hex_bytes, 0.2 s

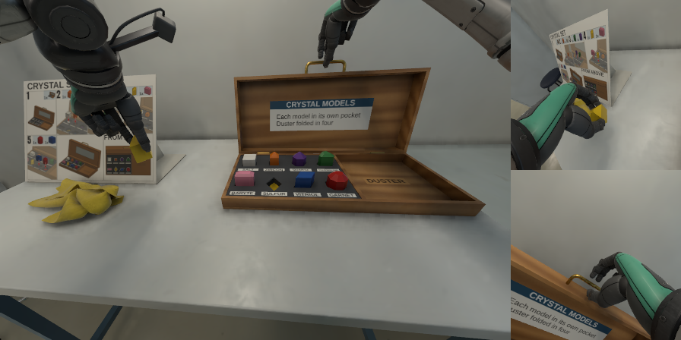R 185 -18 535, 5 85 52, 8 -52 85, 22, tips 15 28 125, 24 66 125, 6 66 125, -10 40 66, -21 39 59. L -237 118 324, 4 98 18, 77 8 -63, 23, tips 16 -29 124, 23 -67 125, 7 -67 125, -10 -43 56, -22 -42 51. Base. Head 6 5. Camera 266, -2 51 86, 100 5 0

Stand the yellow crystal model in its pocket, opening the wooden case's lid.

7E37C26FC8217FE7FDC46800800800800800800800800800800800800800800800800800800800800800EA3800800800800800800800800800800800800800800800800800800800800
